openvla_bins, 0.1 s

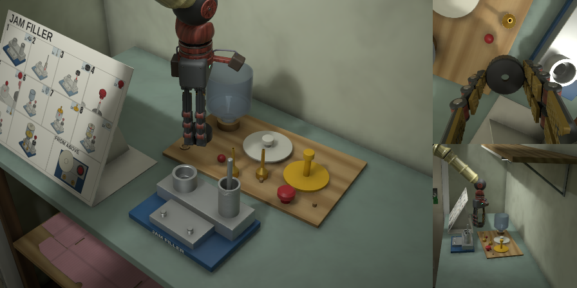R -38 -35 1158, 0 79 62, -15 61 -78, 54. Camera 810, 0 -79 -62

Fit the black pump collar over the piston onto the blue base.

129 129 110 128 124 126 95
